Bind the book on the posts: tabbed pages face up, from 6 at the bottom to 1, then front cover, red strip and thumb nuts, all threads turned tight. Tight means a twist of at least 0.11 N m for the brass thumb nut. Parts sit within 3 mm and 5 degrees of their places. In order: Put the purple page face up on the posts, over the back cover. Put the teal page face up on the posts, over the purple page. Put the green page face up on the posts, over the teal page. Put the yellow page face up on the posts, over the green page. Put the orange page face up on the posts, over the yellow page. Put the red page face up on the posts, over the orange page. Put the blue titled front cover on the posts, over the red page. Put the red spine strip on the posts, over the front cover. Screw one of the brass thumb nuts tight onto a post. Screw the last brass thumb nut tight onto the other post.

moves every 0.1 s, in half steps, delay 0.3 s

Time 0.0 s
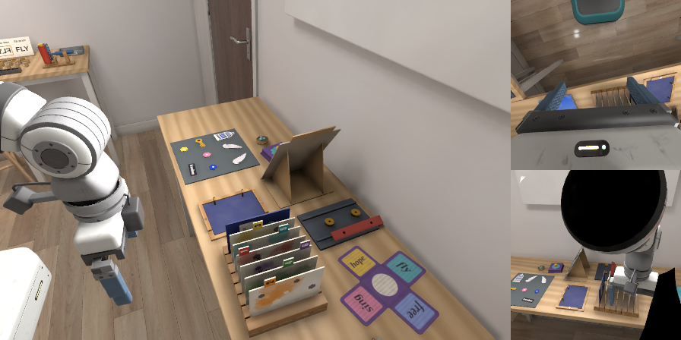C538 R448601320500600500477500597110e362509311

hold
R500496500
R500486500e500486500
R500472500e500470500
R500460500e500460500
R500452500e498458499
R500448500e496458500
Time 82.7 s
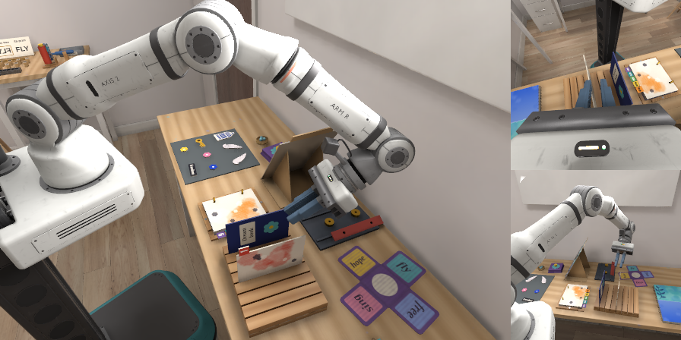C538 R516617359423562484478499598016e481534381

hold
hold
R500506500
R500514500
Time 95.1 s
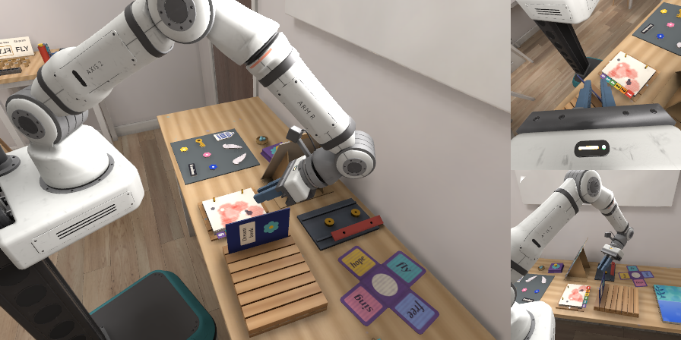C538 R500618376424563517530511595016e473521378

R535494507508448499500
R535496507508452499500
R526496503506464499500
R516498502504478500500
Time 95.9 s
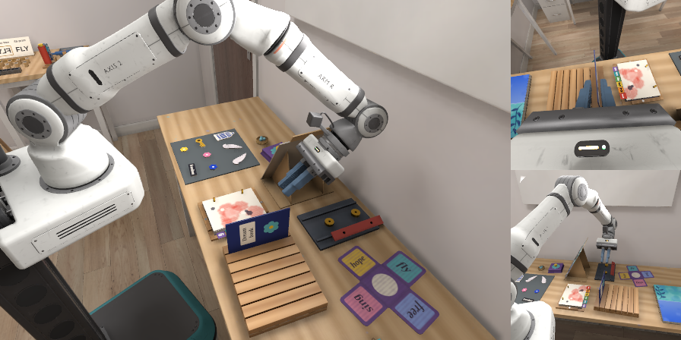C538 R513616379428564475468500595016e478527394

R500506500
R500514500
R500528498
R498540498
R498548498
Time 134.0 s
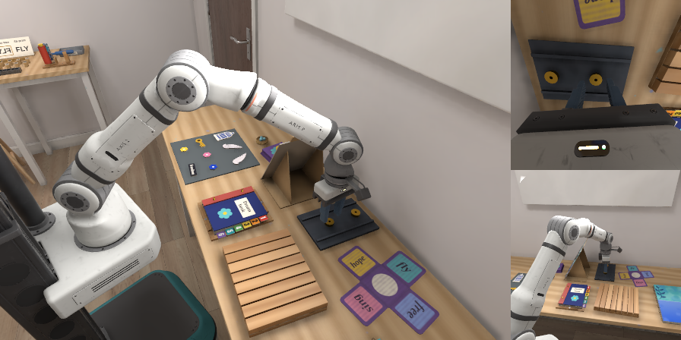C538 R548657395500600500415500447038e464558395

hold
hold
hold
hold
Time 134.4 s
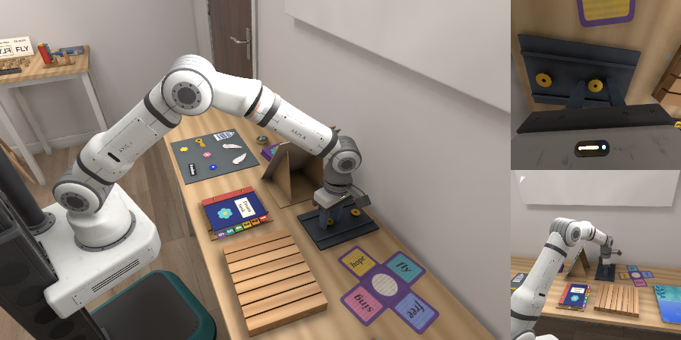C538 R548663395500600500418500443033e466561395

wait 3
R500490500
R500478500
R500458500
R500442500
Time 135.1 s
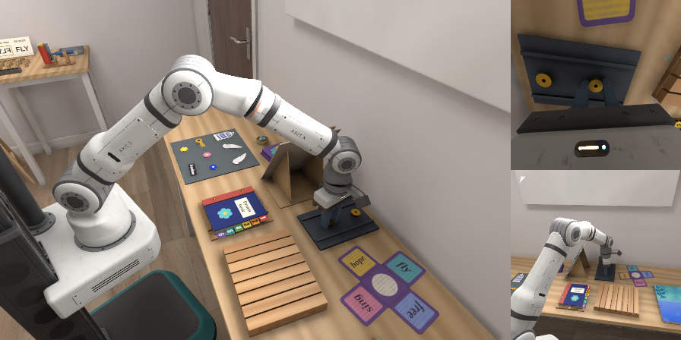C538 R548663395500600500418500443024e466561395

R500432500
R498430500
R492430499
R484430500500498500500
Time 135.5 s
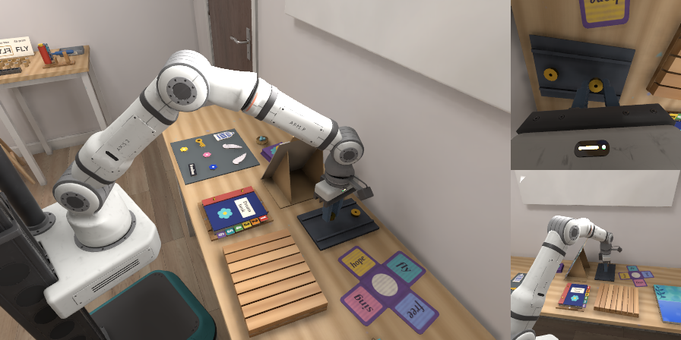C538 R548654395500600500418500443024e463558395

R464428504500496500500
R444426506500496500500
R428426507500494500500
R422428506500494502500
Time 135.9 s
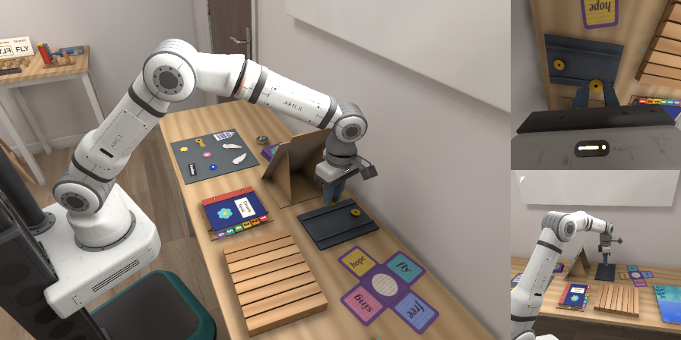C538 R546639395500600500418500443024e457552395

R420428506500494502500
R418428508500494502500
R418428508500494500500
R420430508500494500500
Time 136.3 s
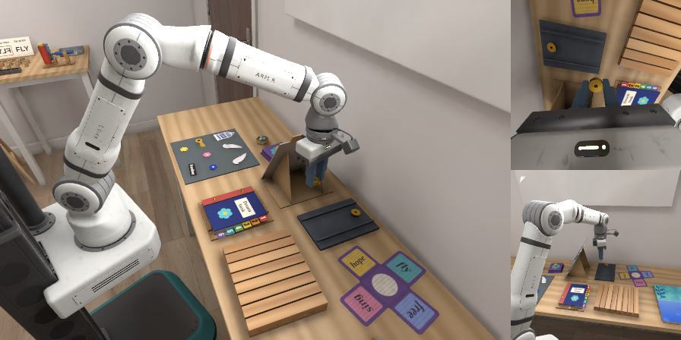C538 R532623396500600500420500440024e442541395

R425442510500494502500
R431456513500492502500
R438472518500490502500
R440486522500490500500
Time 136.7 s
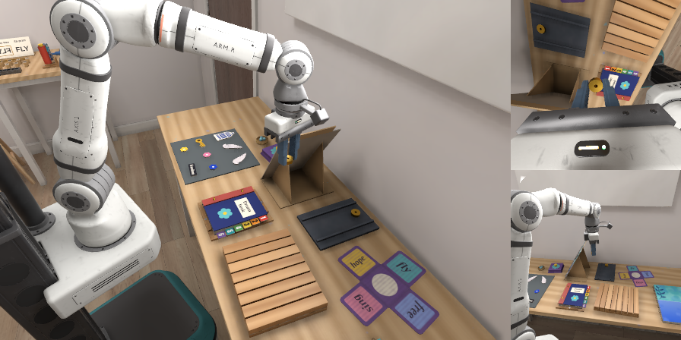C538 R514608398501600500423500436024e423531396

R446504526500490500500
R455520529500488502500
R461540532500486502500
R466554538500484500500
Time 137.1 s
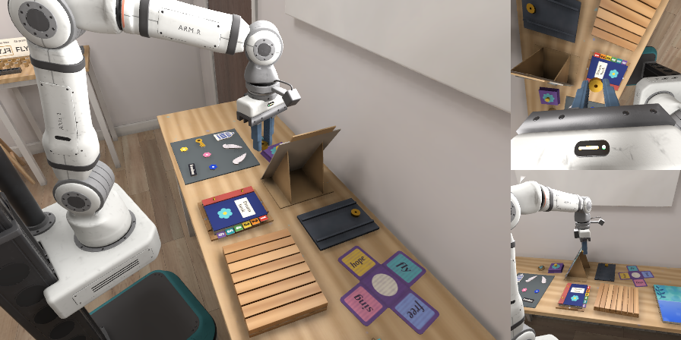C538 R500601402500600500428500431024e408528396

R472570541502484500500
R478582544502484500500
R481590546500484500500
R479594546500484500500
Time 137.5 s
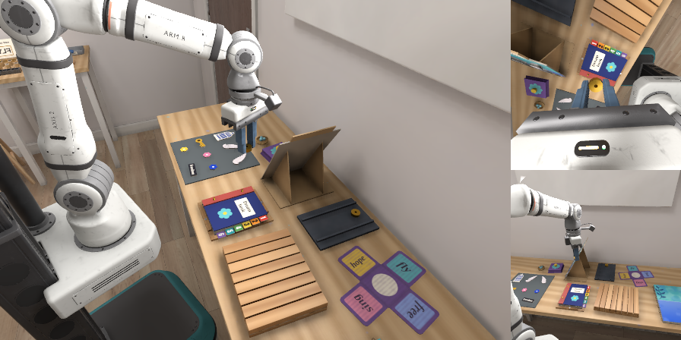C538 R491609409500600500435500424024e402527397

R480594544502484500500
R484592542502484500500
R489582529500488500500
R492572517500494500500
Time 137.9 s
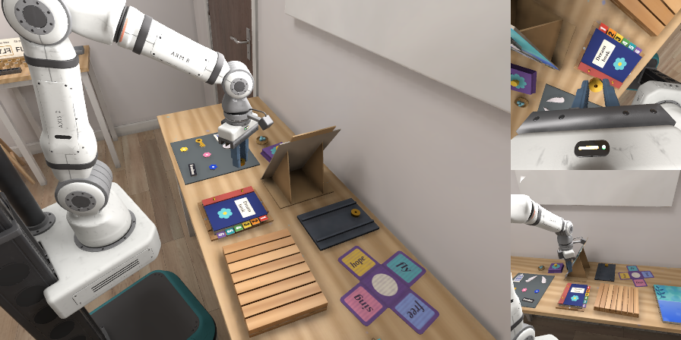C538 R486628419500600500445500416024e406527399

R497552506
R498532502
R500514500
hold
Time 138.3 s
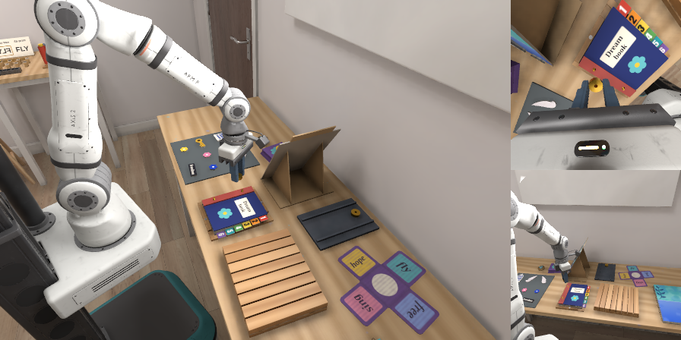C538 R484647426500600500453500412024e415530403

hold
hold
R504502498
R510506497
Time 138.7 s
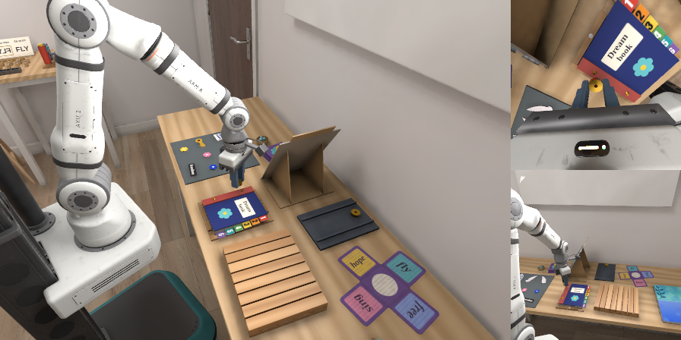C538 R484652426500600500453500412024e418530404

R514510497
R514512497
R508514497
R504512498
R500510498
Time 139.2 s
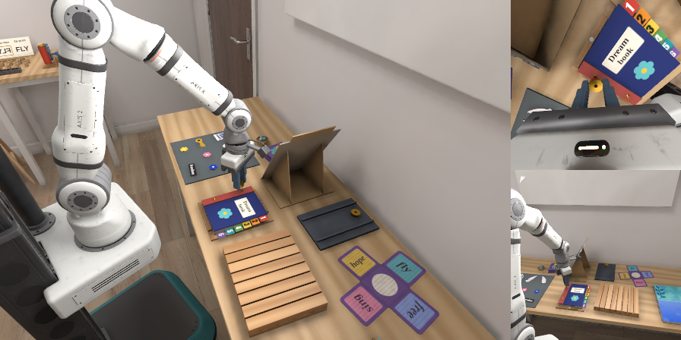C538 R486653425500600500452500412024e420531405

R500508500
R500506500
R500504500
hold
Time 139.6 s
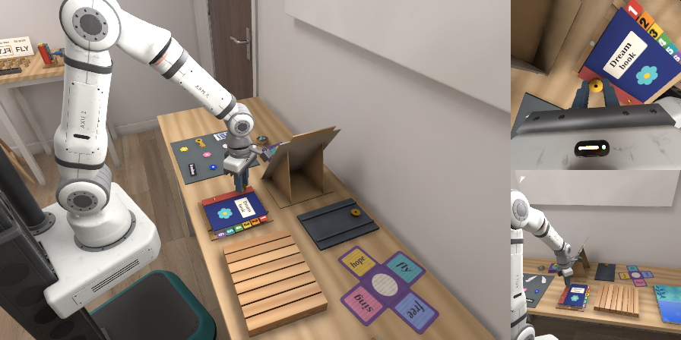C538 R487656425500600500453500412024e423532405

hold
R500502500500542498500
R500502500500586498500
R500502500500602500500
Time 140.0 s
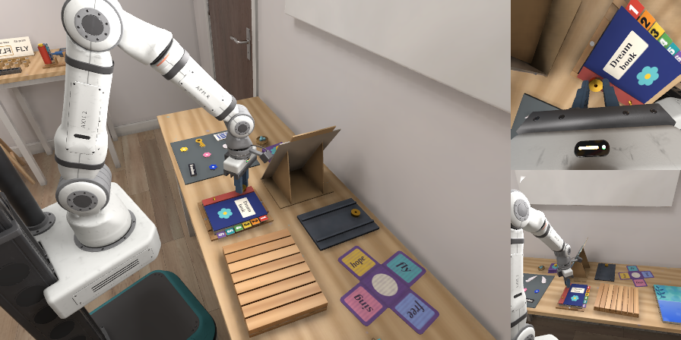C538 R487656425500600500453500412023e424532405

R500502500500604500500
R500502500500606500500
R500502500500606500500
R500502500500604500500
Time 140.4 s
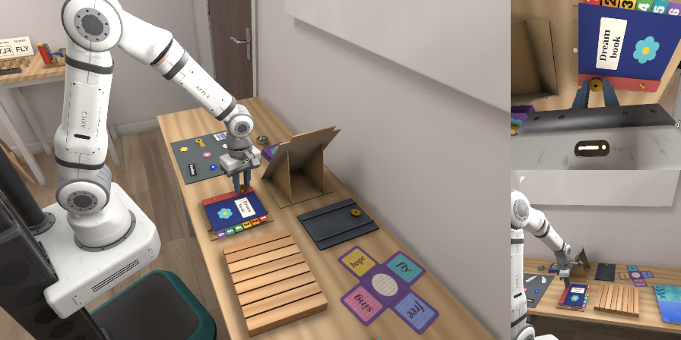C538 R487656425500600500411500454023e423532405

R500502500500604500500
R500502500500606500500
R500502500500606500500
R500504500500604500500
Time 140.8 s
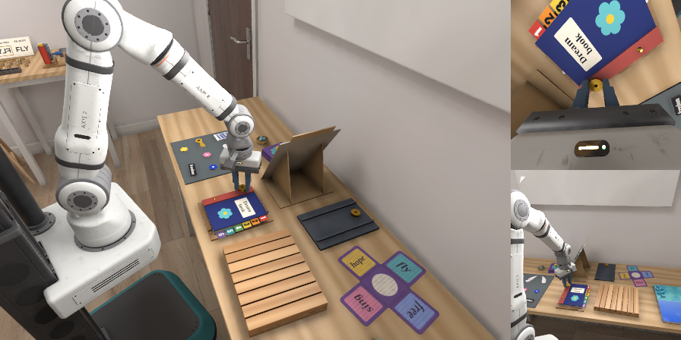C538 R487656425500600500404500530023e424532405

R500504500500604500500
R500504500498604500500
R500504498498606500500
R500504498500606500500
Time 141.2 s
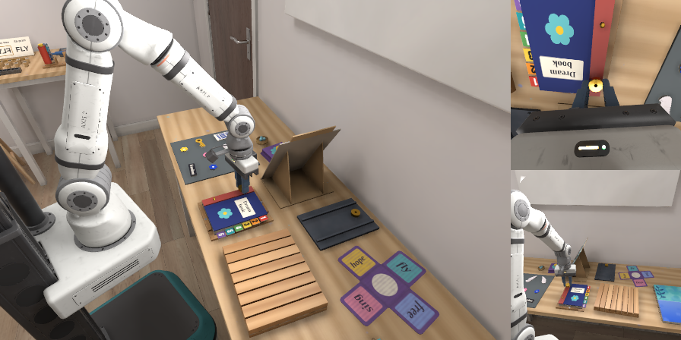C538 R487656425500600501453499588023e424532405

R500504498500604500500
R500504498500604500500
R500504500500606500500
R500504500498606500500
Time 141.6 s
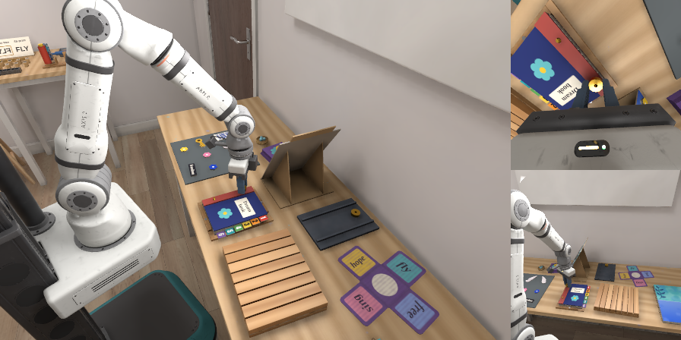C538 R487656425500600500529500596023e424532405

R500504500500604500500
R498504500500604500500
R498504500500604500500
R498504500500604500500
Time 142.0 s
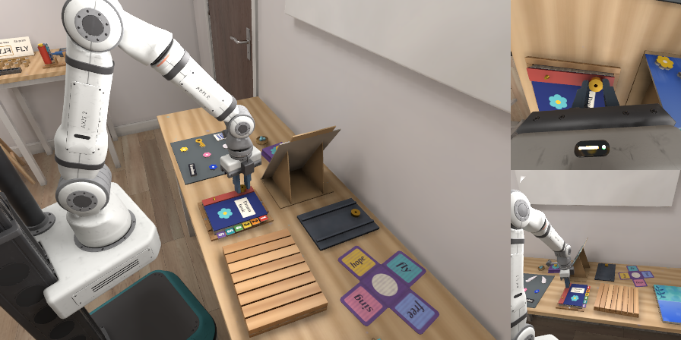C538 R487657425500600500588500548023e424532405

R498504500500606500500
R498504500500606500500
R498504500500598500500
R500504500500562500500
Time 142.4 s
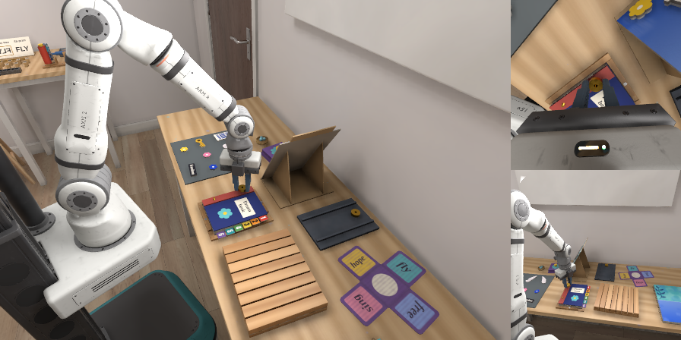C538 R487657425500600500596500473023e424532405

hold
hold
hold
R500504500498500500511
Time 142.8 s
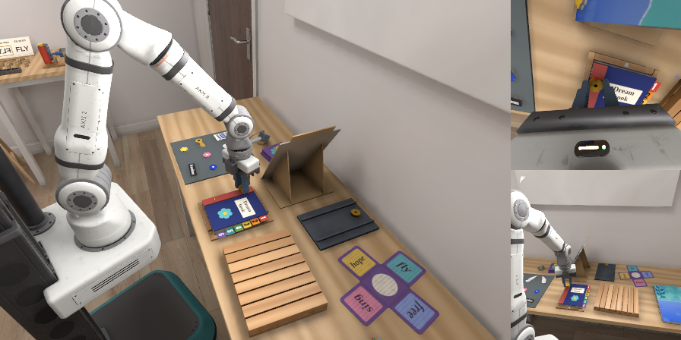C538 R487657425500600501567500425023e423532405

R500504500498498500500
R500504500500488500500
R500504500500472500500
R500500500500438500500
R500498500500406500500
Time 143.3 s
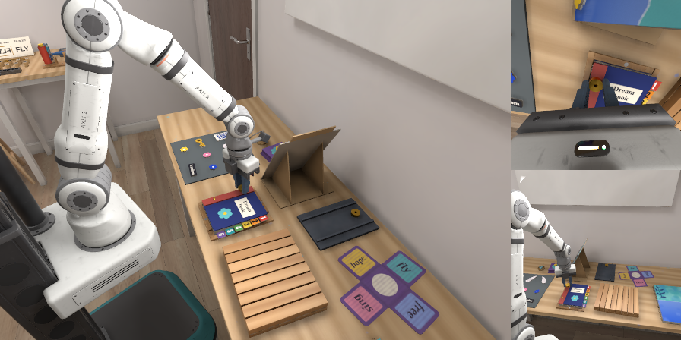C538 R487657425500600500567500425023e423532405

R500498500500392500500
R500500500500388500500
R500500500500388500500
R500500500500390502500
